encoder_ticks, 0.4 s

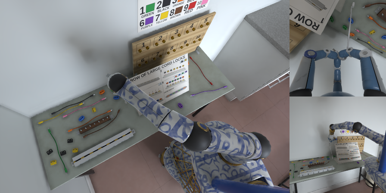R joints -77 60 -58 56 30 57 -61, 554 487 296, 53 3 -85, -14 99 -5, 7, tips 0 -9 131, 11 5 133, -11 5 133. Torso joints 586. Base. Camera 132 489 1016, 38 -16 -91, -29 -96 4
1173,2731,1387,2686,2385,2692,1357,7,0,-9,131,11,5,133,-11,5,133,586,0,0,2048

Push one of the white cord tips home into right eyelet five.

1172,2729,1387,2689,2385,2691,1356,0,0,-11,133,0,3,125,0,4,125,586,66,-7,2047
